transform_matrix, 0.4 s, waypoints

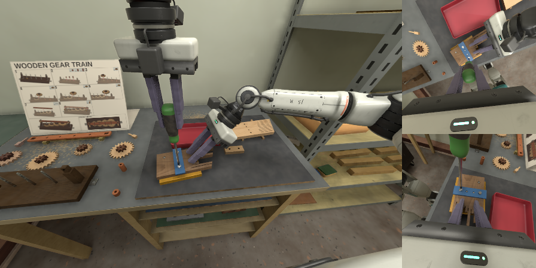R 457 -58 62, -1 65 -76, 100 1 0, 30. L 426 -10 235, 0 0 -100, -36 -93 0, 31. Base. Camera 151 -19 425, 74 -17 -65, -23 -97 0
right matrix: -0.009 1.000 -0.005 0.457 0.758 0.010 0.653 -0.058 0.653 0.002 -0.758 0.062; gripper: 0.030
left matrix: 0.933 -0.361 -0.003 0.426 -0.361 -0.933 -0.001 -0.010 -0.002 0.002 -1.000 0.235; gripper: 0.031
base: 0.000 0.000 0.000

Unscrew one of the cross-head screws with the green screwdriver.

right matrix: -0.008 1.000 -0.007 0.457 0.764 0.010 0.645 -0.058 0.645 0.000 -0.764 0.052
left matrix: 0.324 -0.946 -0.002 0.427 -0.946 -0.324 0.001 -0.011 -0.001 0.002 -1.000 0.234; gripper: 0.000
